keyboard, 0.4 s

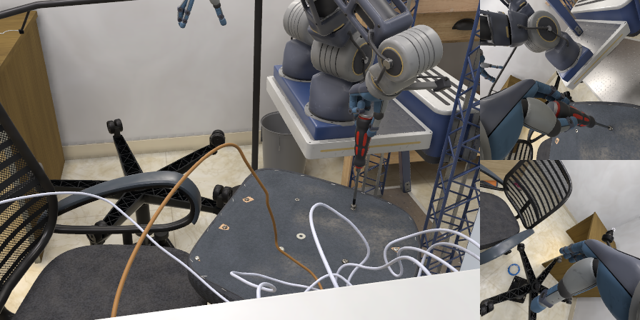R -89 337 1220, 0 100 0, -98 0 -18, 81, tips 13 -10 103, 18 89 104, 3 90 105, -11 90 102. L 245 434 856, -2 100 4, 25 5 -97, 21, tips 14 -20 104, 21 -52 105, 7 -55 105, -8 -36 47. Camera 1289, 0 51 86, 100 -1 0

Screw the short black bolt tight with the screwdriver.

L> d1 s1 e13 x15
